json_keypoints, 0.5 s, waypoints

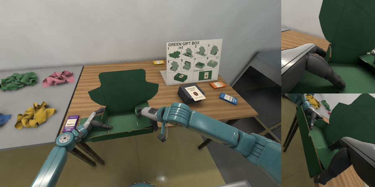R 419 -84 845, 8 5 -100, 77 64 9, 96, tips 15 -8 123, 21 106 124, 4 109 125. L 503 118 795, 14 -90 -42, -98 -7 -18, 96, tips 24 10 122, 22 -97 127, 5 -106 125. Base. Head -8 47. Camera 148 -12 1359, 67 -10 -73, -15 -99 0
{"right": {"points": [409.1, -90.0, 964.9, 374.7, -121.1, 840.0, 463.5, -47.3, 851.0], "thumb": [15.0, -7.9, 122.6], "index": [21.5, 105.8, 124.1], "middle": [4.3, 108.8, 124.5]}, "left": {"points": [485.7, 225.8, 845.3, 446.0, 113.9, 784.8, 559.8, 122.6, 805.2], "thumb": [24.3, 9.8, 122.3], "index": [21.6, -96.9, 126.5], "middle": [4.5, -106.2, 125.0]}, "base": [0.0, 0.0, 0.000], "head": [-0.148, 0.820]}

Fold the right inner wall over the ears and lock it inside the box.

{"right": {"points": [408.6, -90.7, 963.0, 374.2, -123.0, 838.3, 461.5, -47.3, 848.6], "thumb": [14.9, -12.1, 122.7], "index": [21.4, 106.0, 124.6], "middle": [4.3, 103.6, 125.7]}, "left": {"points": [484.0, 224.5, 842.7, 446.2, 113.8, 780.6, 555.9, 121.1, 801.9], "thumb": [13.2, 7.1, 122.0], "index": [21.6, -93.4, 126.5], "middle": [3.9, -106.9, 125.5]}, "base": [0.0, 0.1, 0.000]}
